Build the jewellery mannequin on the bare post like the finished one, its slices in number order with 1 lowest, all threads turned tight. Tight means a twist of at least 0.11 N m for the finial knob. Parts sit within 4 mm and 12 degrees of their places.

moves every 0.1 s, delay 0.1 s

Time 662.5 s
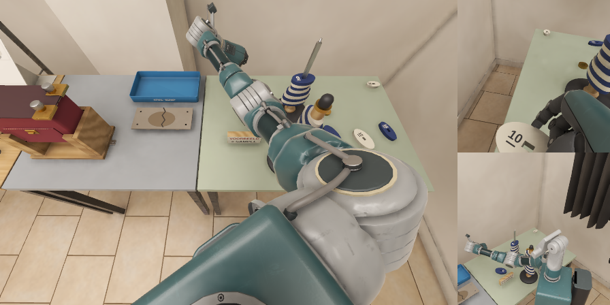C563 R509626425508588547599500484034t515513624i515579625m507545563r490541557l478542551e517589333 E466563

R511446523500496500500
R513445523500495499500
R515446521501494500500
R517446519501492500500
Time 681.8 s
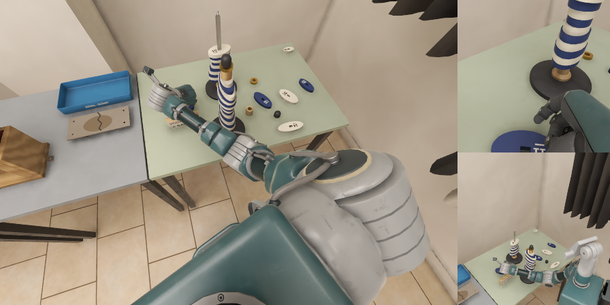C563 R452652390470588537579501562048t515504624i515590625m507543574r490541565l478539560e512618305 E466563

hold
R501508502
R502516505t500503500i500497500
R502519504t500505500i500495500
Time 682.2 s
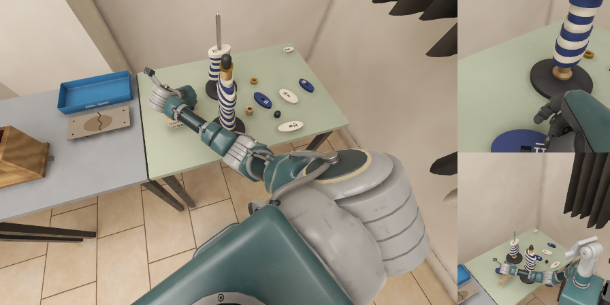C563 R452655391470588537579501562048t515504624i515590625m507543574r490541565l478539560e512618306 E466563

R501514501t500505500i500495500
R500508499t500505500i500495500
Rt500505500i500495500
R499500499i500495500
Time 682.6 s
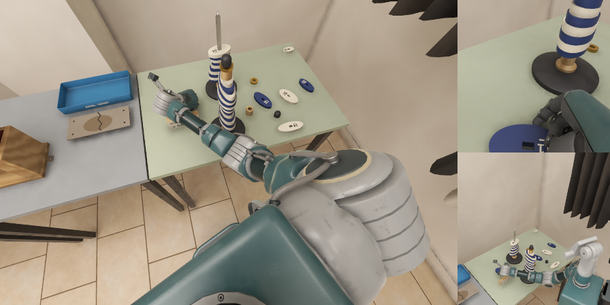C563 R453660392470588537579501562039t515509624i515584625m507543574r490541565l478539560e512619305 E466563

Rt500499500i500499500
Rt501507500i501493500m500500499l501500499
Rt501515499i501485499m500500497r500500497l501501498
Rt501522497i501480497l501501497
Rm500500497r500500497
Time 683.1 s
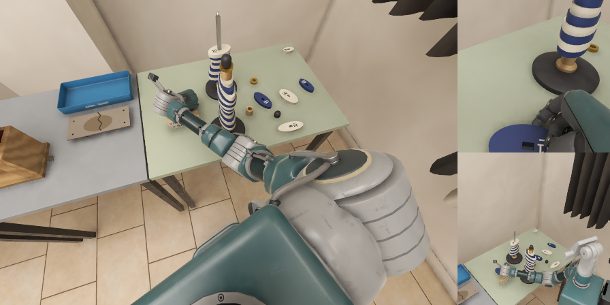C563 R452660392470588537579501562036t515511624i515582626m507543573r490541565l479539559e511618305 E466563

Rt501522497i502479497m500500497r500500497l501500498
Rt501521497m500500497l500500498
R500500499m500500497r500500497l500500498
Rm500500497l500500498
Rm500500497r500501497l500501498
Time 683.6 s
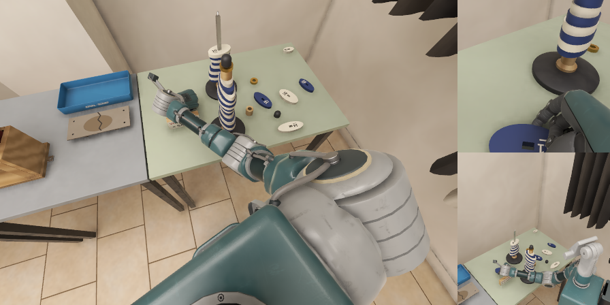C563 R452660392470588537579501562035t515512624i515581625m507543568r490541560l479540555e511618305 E466563

hold
Rm500500497r500501498l500501498
R500500499
R499494498m500501498r499501498l500501498
R498482496
R493468488500498500500e503499503
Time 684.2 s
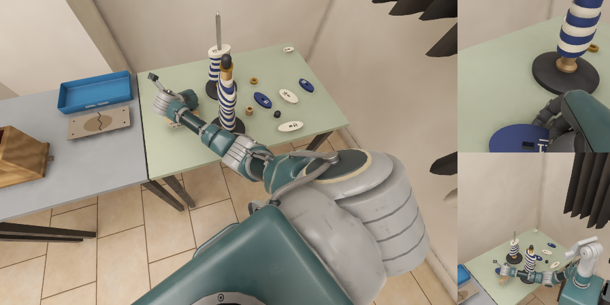C563 R452660392470588537579501562035t515512624i515581625m507544564r490542557l478541552e511618305 E466563

R488460476500497500500e507498506
R484459465500494500500e508500503
R484461458501491500500e507503497
R488462456500487499500e510506494
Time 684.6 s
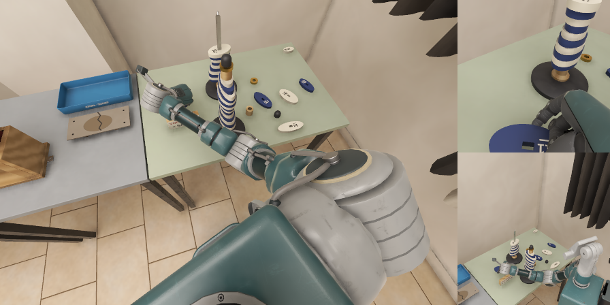C563 R448645383468588536576501565036t515512624i515581625m507544563r490542556l478542551e514618306 E466563

R496459458500483499500e517506497
R506456464500479500500e524504503
R514452471500477500500e530500508
R521450479500476500500e532495513
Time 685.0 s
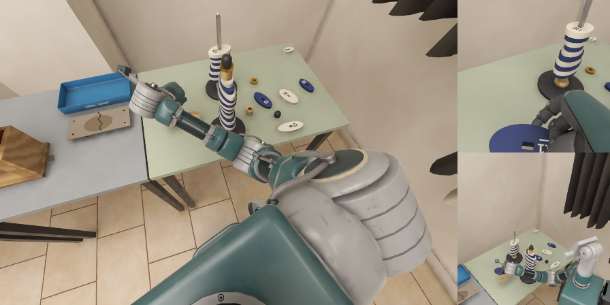C563 R446629367462588528559500580036t515512624i515581625m507544563r490542556l478542551e520621305 E466563

R525448486500475500500e532490518
R528448494500476500500e532486521
R529448502500476500500e530481523
R529449510500478500500
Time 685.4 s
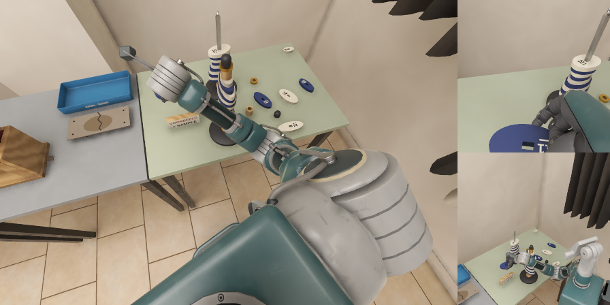C563 R455609361454588514529500596036t515512624i515581625m507544563r490542556l478542551e533617312 E466563

R530452518500480500500
R529456527500483500500
R529461534500486500500
R527466539500488501500
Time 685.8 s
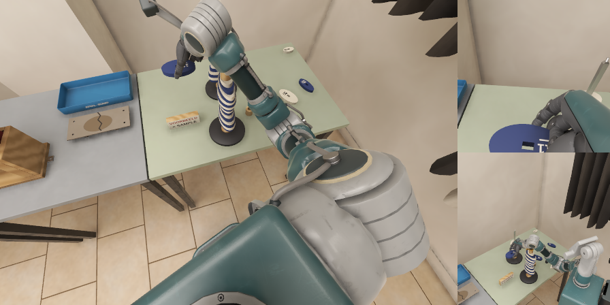C563 R468588369453588499499500600036t515512624i515581625m507544563r490542556l478542551e543605323 E466563

R526471543501490501500
R526477547501492500500
R525481549501493500500
R525486550501494500500
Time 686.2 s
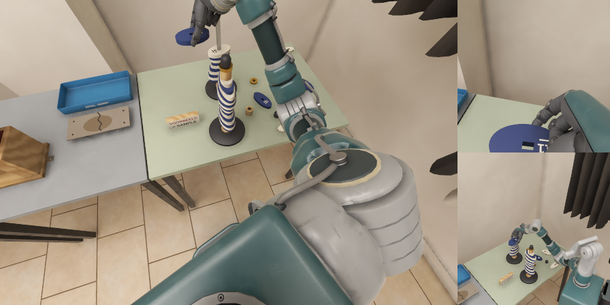C563 R479577387453588492485500599035t515512624i515581625m507544563r490542556l478542551e547595330 E466563

R524490551501496500500
R522495549500497500500
R519501545500497500500
R515507535
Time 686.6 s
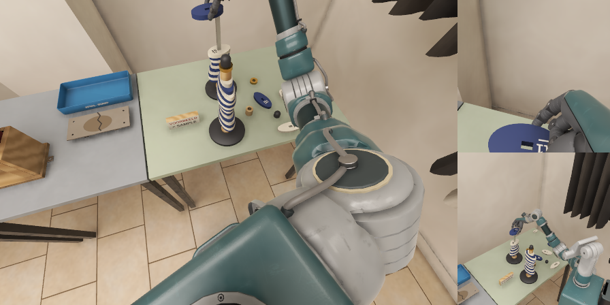C563 R487573406453588489478500598035t515512624i515581625m507544563r490542556l478542551e547587334 E466563

R510511522
R504510510
R501506502
R499502499501500500500
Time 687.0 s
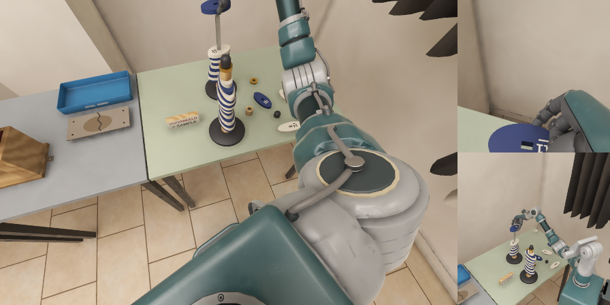C563 R492577417453588488477500597035t515512624i515581625m507544563r490542556l478542551e546583336 E466563

hold
hold
R500500499500499500500
R501502500500497500500
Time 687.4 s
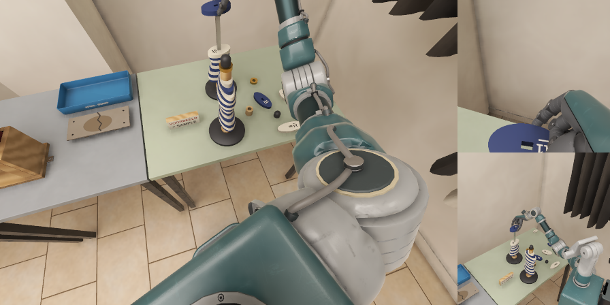C563 R492578417453588489476500597035t515512624i515581625m507544563r490542556l478542551e546583336 E466563

R502503500500496500500
R501504500
R500504499
R499505498
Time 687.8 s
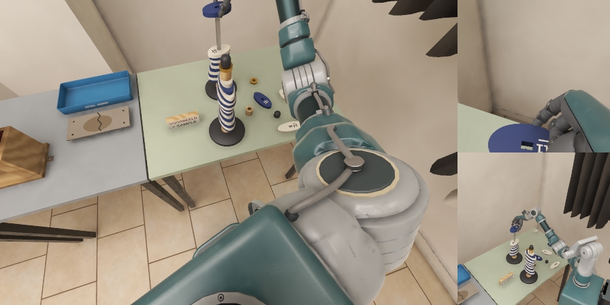C563 R492579417454588487473500596035t515512624i515581625m507544563r490542556l478542551e546583336 E466563

R500505498
R500505498
R500504498
R499506498
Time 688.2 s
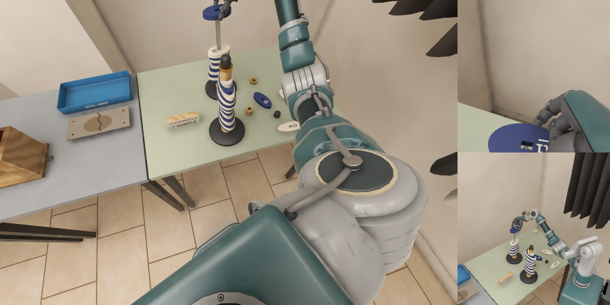C563 R492581417454588487473500596035t515512624i515581625m507544563r490542556l478542551e546584336 E466563

R499508499
R499509499
R499510498
R499499499
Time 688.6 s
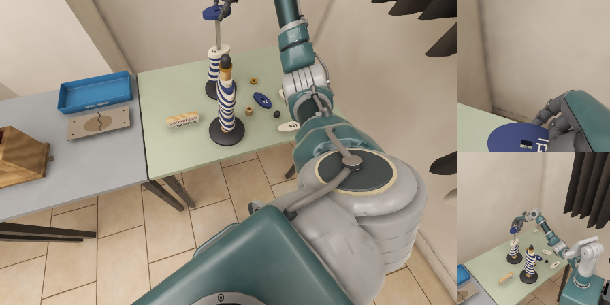C563 R492582418453587488473499596035t517512624i516581625m507544563r490542556l478542551e546585336 E466563

R499495499500500500500
hold
hold
hold
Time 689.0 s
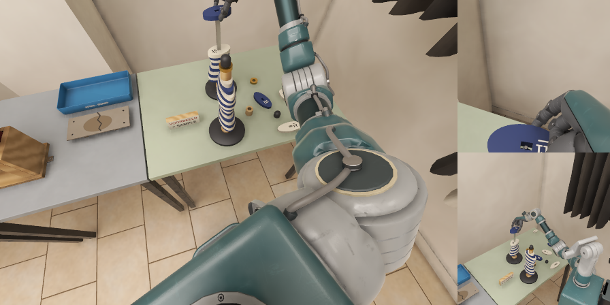C563 R492582418454588487473500596036t515511624i515580626m507544563r490542556l478542551e546584335 E466563

R500499498
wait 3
R500501498
R500503498
R500504498
R499503498
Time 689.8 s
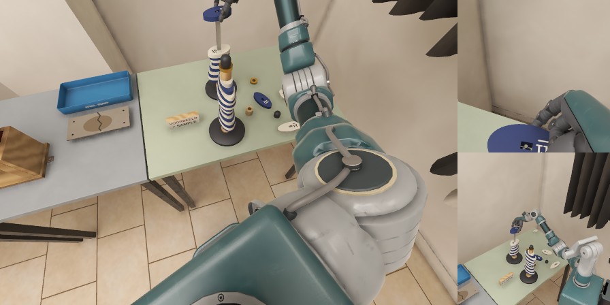C563 R493583417454588487473500596036t515511624i515580626m507544563r490542556l478542551e546585335 E466563

R499503498
R500502498
hold
hold
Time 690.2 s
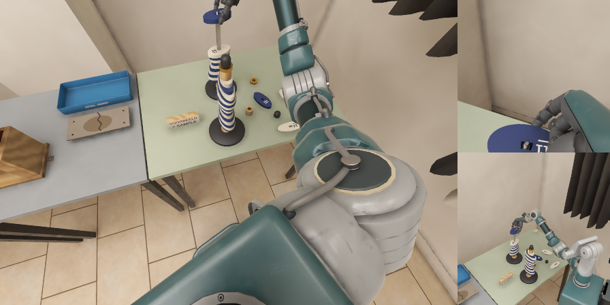C563 R492584417454588487473500596036t515511624i515580626m507544563r490542556l478542551e547586335 E466563

hold
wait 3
R499498498
hold
hold
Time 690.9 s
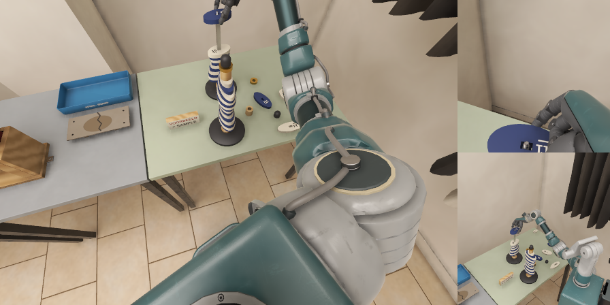C563 R492584417453588487473500596036t515511624i515580626m507544563r490542556l478542551e547586335 E466563

hold
R500510498500500499500
R500523498
R500538498
R500545498
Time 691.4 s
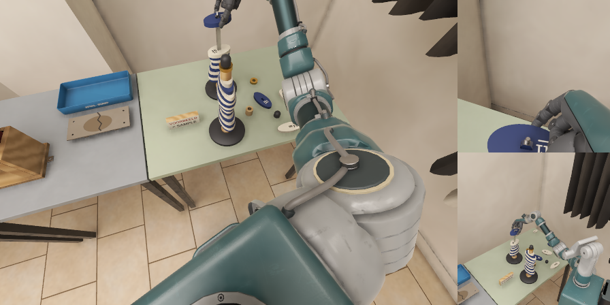C563 R492588417454588487473500596036t515511624i515580626m507544563r490542556l478542551e547588334 E466563

R499545498
R499539498
R500527498
R500518498t500517498i501486498m500501500
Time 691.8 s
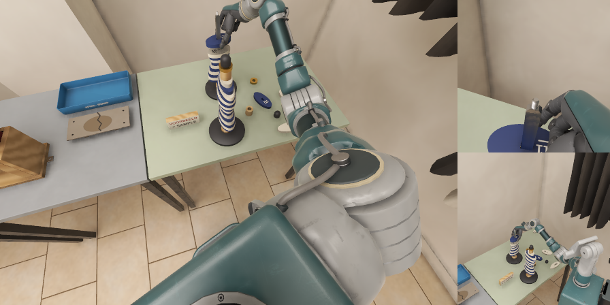C563 R492606417454588487472500596036t515511624i515580626m507544563r490542556l478542551e548596329 E466563

R500508498t500506500i500495500m500501500
R499504498t500499500i500501500m500499500
Rt500498500i500501500m500499500
Rt500498500i500501500
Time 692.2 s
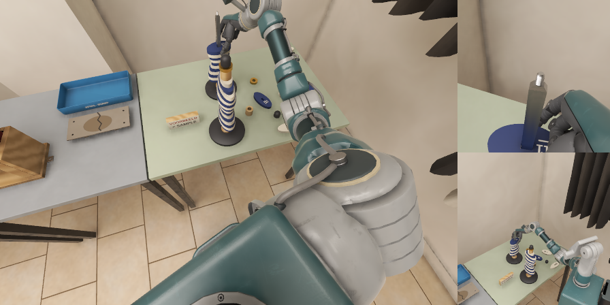C563 R492611417454588487473500596038t515510624i515582626m507544563r490542556l478542551e548598328 E466563

R500499499t500498500i500502500
Rt500496500i500505500m500500502r500499501l500499501
R501497499t500497500m500500504r500498503
R505490500500502500500i500504500m500500506r500498506l501498505
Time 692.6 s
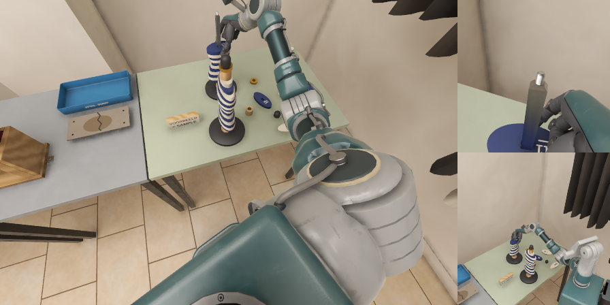C563 R492611417454588487472500596043t515507624i515585626m507544564r490542556l478541551e548598328 E466563

R513483502500505500500m500499507r500500504l500500504
R528485504500510500500m500500506r500500503l501499503
R542495504500516500500m500500504r500500502l500500502
R550509499500519500500t500501500m500500503
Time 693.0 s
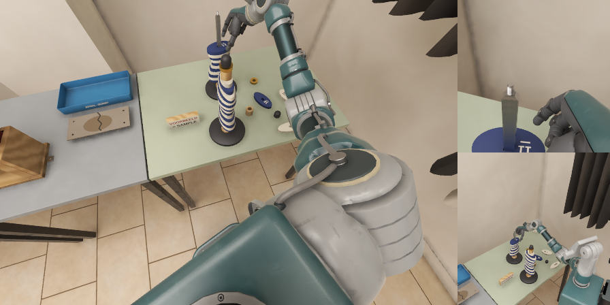C563 R503607419453588493486500599045t515505624i515588626m507543573r490540562l478540556e554597327 E466563

R551518493500520500500r500500502l500500503
R548525486500519500500r500500502l501500502
R545528483500519500500r500500502
R543530481500518499500r500500502l501500501
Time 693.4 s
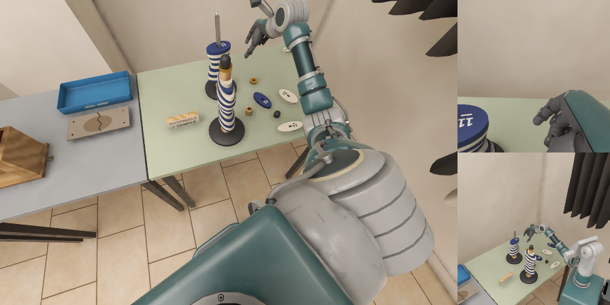C563 R522616416452588506513500599045t515506624i515588626m507543574r490540564l479540558e566605315 E466563

R542530481500518499500
R543530481500519500500
R544530482500520500500r500500501
R544529482500520500500
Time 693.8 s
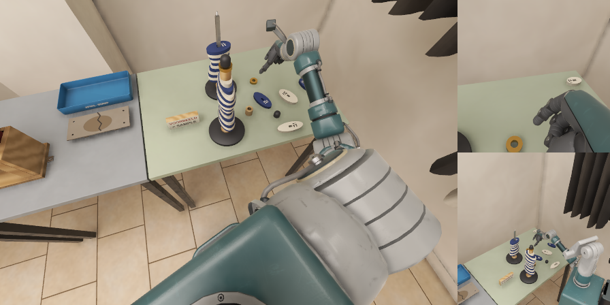C563 R538627411455588517536500593045t515506624i515588626m507543574r490540566l479540559e571611305 E466563

R544529483499520500500
R544530483499520500500
R542530485500520500500
R536531487500518499500
